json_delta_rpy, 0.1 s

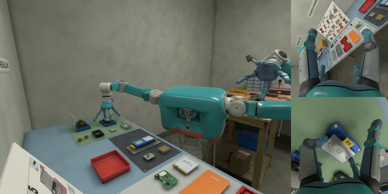R 426 -447 36, 2 -1 -100, 29 96 -1, 75, tips 0 -44 123, 89 0 115, 0 44 123, -90 0 114. L 334 353 310, 89 -23 -38, -29 -95 -9, 126, tips 0 73 123, 73 0 123, 0 -73 123, -73 0 123. Base. Camera 1026 318 370, -79 -58 -20, -59 81 -2

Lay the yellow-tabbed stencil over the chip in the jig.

{"right": {"position": {"x": 0.3, "y": -0.3, "z": -1.7}, "grip": 0.48}}
